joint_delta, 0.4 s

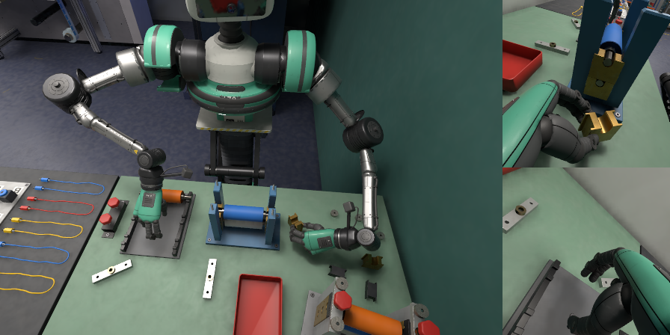R joints 75 66 -97 128 33 -68 78, 422 -197 100, -1 -5 -100, 100 -3 0, 59, tips 15 10 124, 24 83 126, 7 84 125, -10 40 66, -21 39 59. L joints 36 50 -45 68 118 -89 -45, 383 247 55, -65 -36 -67, -48 88 0, 21, tips 15 -30 124, 23 -66 125, 6 -66 125, -10 -41 57, -22 -41 52. Torso joints 360. Base. Camera 775 98 849, -62 -3 -78, -6 100 1

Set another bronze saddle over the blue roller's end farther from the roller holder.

R500501500500499501500500t500500500i500500500r500500500l500500500 L572490488506529418564485t504470488i498517495m499515494r499498499l500499498 B500500500
